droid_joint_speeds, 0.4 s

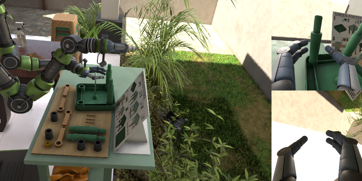R joints -3 19 127 -27 -52 -101, 700 -190 486, 93 31 -20, -36 84 -40, 49, tips 0 -34 146, 12 33 147, -12 33 147. L joints 13 -4 89 91 -68 -2, 624 178 133, 97 -26 -5, -25 -97 3, 46, tips 0 32 145, 12 -31 147, -12 -31 147. Torso joints 645. Base. Camera 512 -1179 950, 20 81 -56, 98 -17 10

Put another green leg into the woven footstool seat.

[0.00, 0.00, 0.00, 0.00, 0.00, 0.00, 0.60, 0.000, 0.000, 0.000, 0.000, 0.000, 0.000, 0.000, 0.000, 0.000, -0.16, 0.14, 0.71, -0.64, -0.47, 1.49, 0.72, 0.000, -0.020, -0.003, 0.000, 0.015, -0.004, 0.000, 0.017, -0.004, 0.000, 0.000, 0.000, 0.000]
